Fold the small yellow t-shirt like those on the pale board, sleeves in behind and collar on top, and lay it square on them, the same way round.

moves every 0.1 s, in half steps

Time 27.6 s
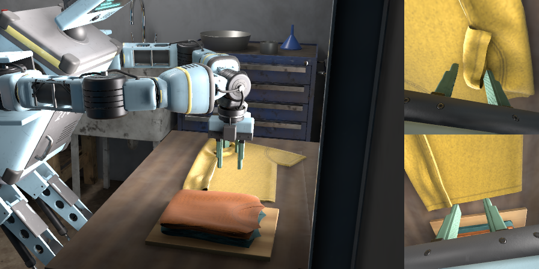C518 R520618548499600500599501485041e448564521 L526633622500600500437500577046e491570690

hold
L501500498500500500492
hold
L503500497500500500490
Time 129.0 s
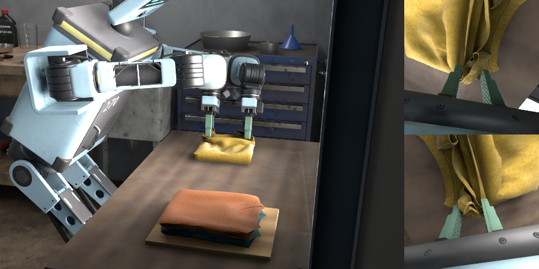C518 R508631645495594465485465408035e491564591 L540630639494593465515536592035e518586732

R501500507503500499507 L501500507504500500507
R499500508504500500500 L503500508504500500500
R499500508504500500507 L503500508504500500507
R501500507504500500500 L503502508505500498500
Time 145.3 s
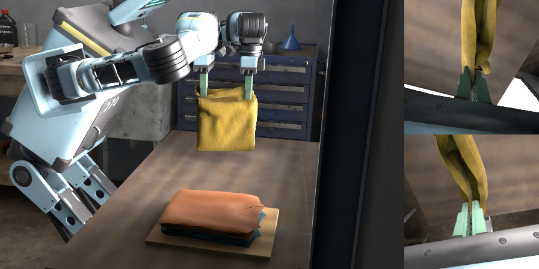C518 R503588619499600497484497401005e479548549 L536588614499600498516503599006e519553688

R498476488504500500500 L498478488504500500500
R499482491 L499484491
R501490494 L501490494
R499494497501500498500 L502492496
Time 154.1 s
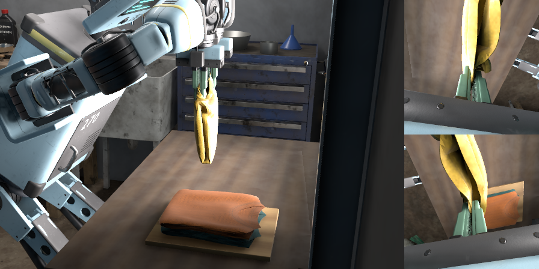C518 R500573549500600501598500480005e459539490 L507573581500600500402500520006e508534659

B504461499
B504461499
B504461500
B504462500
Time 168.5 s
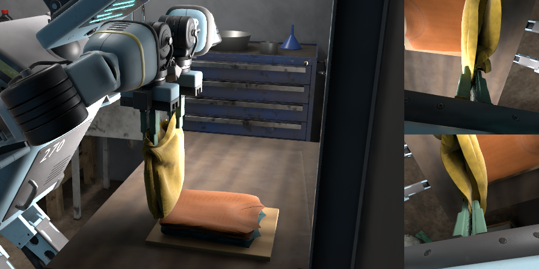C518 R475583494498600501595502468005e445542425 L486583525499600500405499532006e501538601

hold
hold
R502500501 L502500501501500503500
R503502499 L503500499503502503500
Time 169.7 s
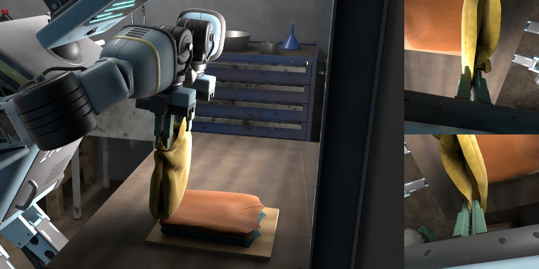C518 R482584493491600502595510471004e448545427 L492584524490599503405489529006e502541599

R527508494503496508500 L521508496501496507500e501502494
R527508494503496508500 L521508496501496507500e502506496
R524508495501496507500 L521508496503496508500e503512493
R524508495501498507500 L521510496503496508500e503512493
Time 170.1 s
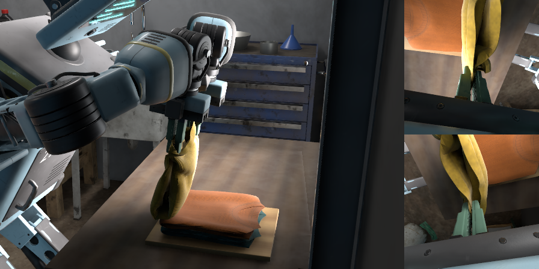C518 R488586492485599504595516474004e451547429 L497586523484599505405484526005e502543598

R525510493501498507500 L521510496503496508500
R527512494503496508500 L519512495503496508500
R526512496503496508500 L519512495501496507500
R524514495501496507500e513504514 L521514496501496507500
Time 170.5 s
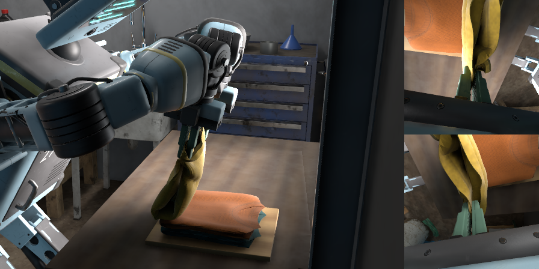C518 R494589490479598505595522477004e454550431 L501589522478597505405478523005e503546595

R524516495501496507500e511494515 L521516496501496507500
R524514495501498507500e505486513 L521516496503496508500
R522514494501498507500 L519514495503498508500
R522514494501498507500 L519516495501498507500
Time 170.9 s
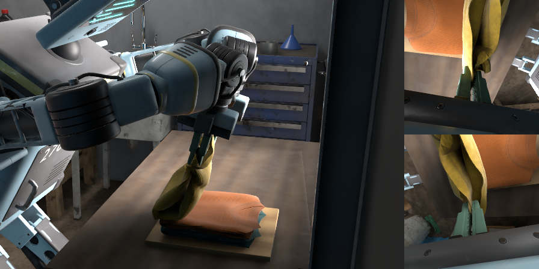C518 R499592489473596506594527479004e456549435 L506592521472596507406472521005e503549593

R522516494501498507500 L521516496501498507500
R521516496501498507500 L520516498501498507500
R521518496501498507500 L519518497502498505500
R521518496502498505500 L519518495502498505500
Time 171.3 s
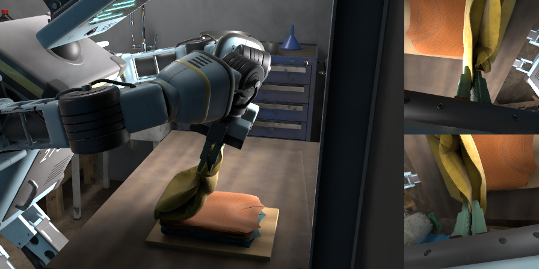C518 R504596489468595507593532481004e460552438 L510596521468594507408467519005e504553590

R521520496502498505500 L519518495501500507500
R519520495501498507500 L517520496501500507500
R519520495501498507500 L517520496502498505500
R519520495500500504500e513496521 L519520497502498505500
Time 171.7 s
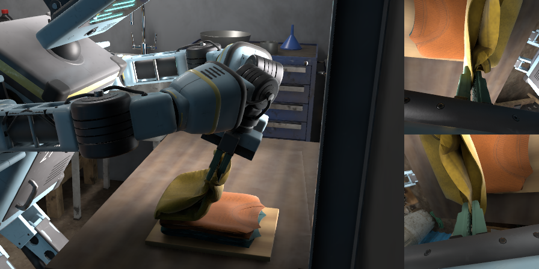C518 R508600488464593507591537482004e463555442 L514600520463593508409462518005e504556586

R517520496500500504500e509492519 L517520496500500504500
R514518497500500504500e510502517 L514520497500500504500
R514522497500500504500e509512515 L514522497
R515520496500500504500e509512515 L514522497500500504500
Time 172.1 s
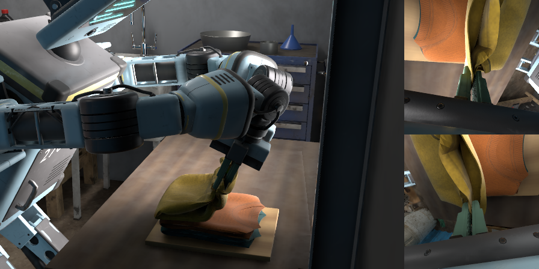C518 R511605487461592508590540482004e465555446 L518605519460591508410459518005e504560583

R514520497e513514516 L514522497
R514520497501500503500e509512515 L514522497501500503500
R512522497501500503500 L512522498503500503500
R510518498501500503500 L510518498
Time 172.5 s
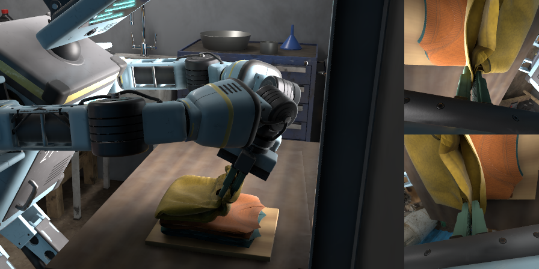C518 R514609486459591508589542482004e467558449 L520610519458590509412457518005e503563580

R507516499 L507514499499500502500
R507514499 L505512498499500502500
R507512499499500502500 L505510498
R504508500 L503510499
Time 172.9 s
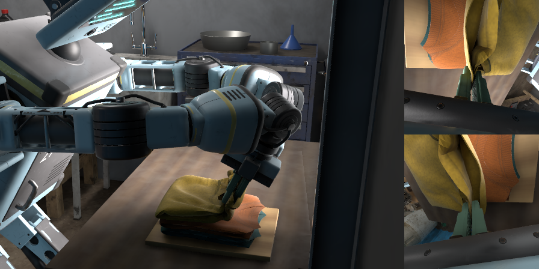C518 R516612486458590508588543482004e468560451 L522612518457590509412456518005e502565578

R502506501 L502506501
L502504501
hold
R501500498
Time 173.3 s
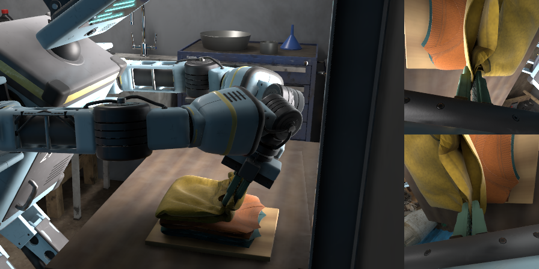C518 R516613486458590508588543482004e468561452 L522613518457590509412456518005e502565577

hold
hold
hold
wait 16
R503500499502498501500 L503498499502498501500
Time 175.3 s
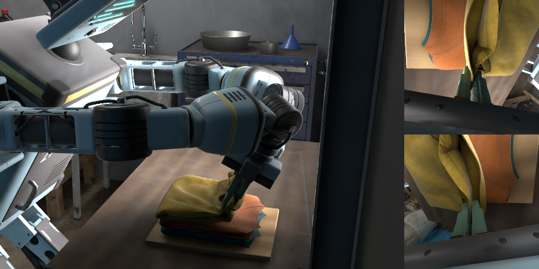C518 R516613486458590508588543482004e468561452 L522613518457590509412456518005e502565577

R503502497502496501500 L505498498500496500500
R506502496 L508500497500498500500
R509502495 L511502496
R511504496 L509506495
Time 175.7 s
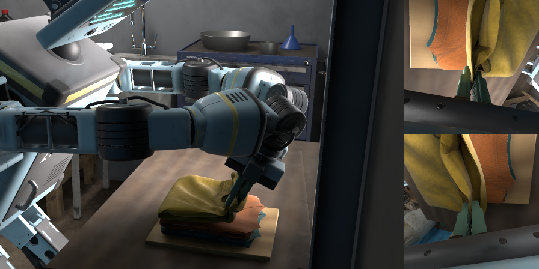C518 R518613485457590508589544484004e469561453 L524613517457590508412456516005e502565575

R509506495 L509506495
R508508497 L510506498
R508508497 L508508497
R506510496 L506510496501502498500
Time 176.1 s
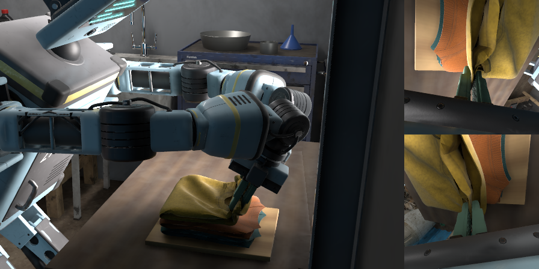C518 R520615484457590508589544484004e470563455 L526615517457590508412456517005e500566572

R506510496501502498500 L506512496
R505512498 L505512498
R504512500 L504514500498500499500
R503512499 L504512500
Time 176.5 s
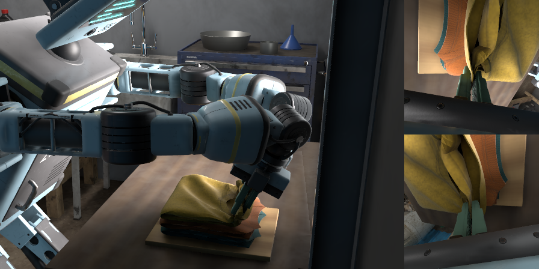C518 R521618484458590509589543483004e470564456 L527618516458590508411457517005e500568570

R503508499
L500502500
L500502500
hold
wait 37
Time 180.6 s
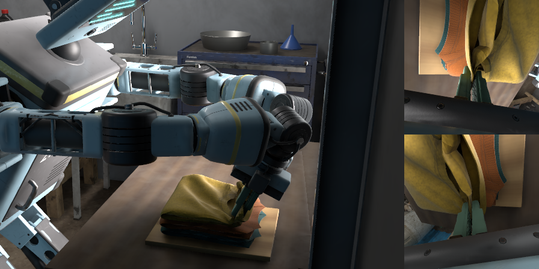C518 R521618484458590509589543483004e470565456 L527618516458590508411457517005e500568570

R497500501498500499514 L498500499500500500513
R497500501496500498518 L497500501501500498517
R498500499 L497500501
R499500502499500497508 L500502500501500498510
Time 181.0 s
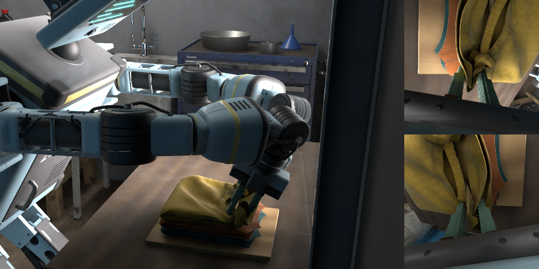C518 R520618484459591507589542482029e470564455 L527618516459591508411458517029e500568571

R503502499 L503504499499500497500
R507504499500500496505 L505504498499500497505
R510506498500500496500 L510504498500500496500
R510504498498500495500 L512506498499502493500
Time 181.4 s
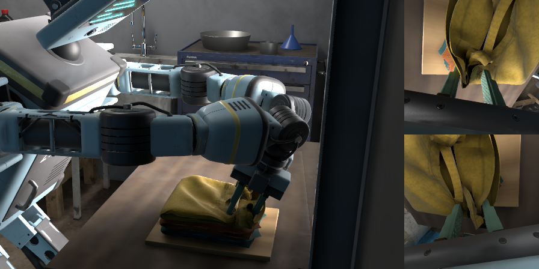C518 R522619484462592507590539482035e470564455 L528619516462592508410461518036e500568571

R507504499500500496500 L507504499
hold
hold
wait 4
R503500497 L505500498499498497500
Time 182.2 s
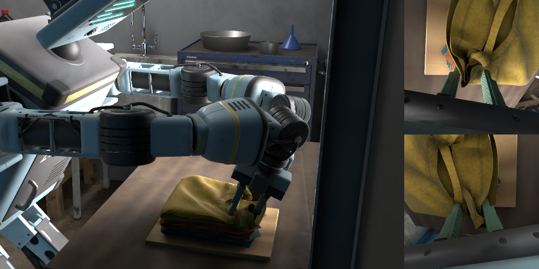C518 R522620484463593507591537482035e470564455 L529620516463593508409462518036e500568571

R508500497499500497500 L510500498
R512500498 L512500498499500497500
R513500499500500496500 L512500497500500496500
R514502497500500496500 L514500497500500496500
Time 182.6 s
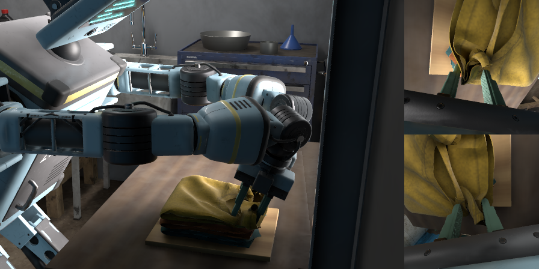C518 R525620483465594507592535482035e470565456 L531620515465594507408465518036e499568570

R515502496500500496500 L516500498498500495500
R514500497498500495500 L514502497498500495500
R512500497498500495500e503490508 L512500497500500496500
R510500498 L508500497
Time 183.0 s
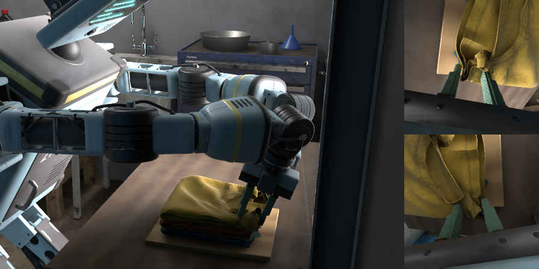C518 R528620482468595506593532482035e471564458 L534620515469595506407468518036e498568567

R507500499499500497500 L507500499499500497500
hold
hold
hold
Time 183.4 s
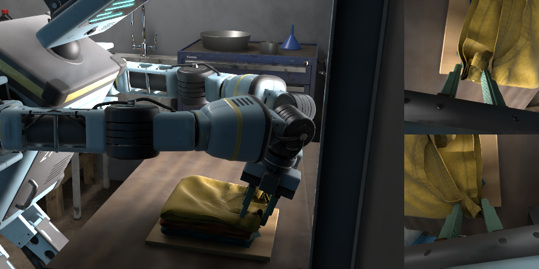C518 R529620482470595505593531481035e471564459 L535620514470595506407469518036e498567567

hold
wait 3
R504500502503500497500 L502502496498500499500
R509500504506500496500 L505504493494500499500
R512504503509500495500 L508504491492500499500
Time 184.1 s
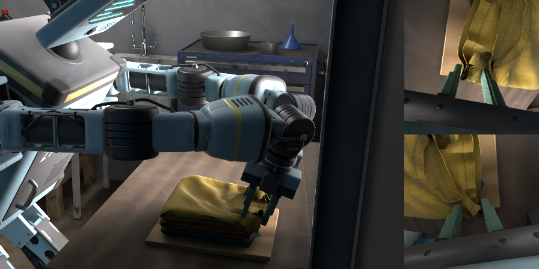C518 R530620483471595508594530482035e471564459 L536620514470595504407470519036e498568567

R513506506509500493500 L510504491492500499500
R514506502508502492500 L512504492493500497500
R515504500506500492500 L514506493492500494500
R516504498501500492500 L516506494494500493500
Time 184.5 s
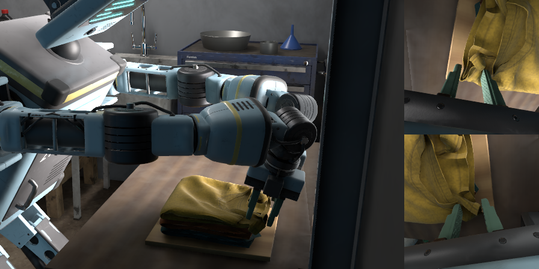C518 R533621483476596513595526483035e471565457 L538621512473596498406474521036e498568567

R519504497499500491500 L519504497497500492500
R519502497498502490500 L519502497498500490500
R518502494498502490500 L519502497498498490500
R518502494497500492500 L519502497498498490500
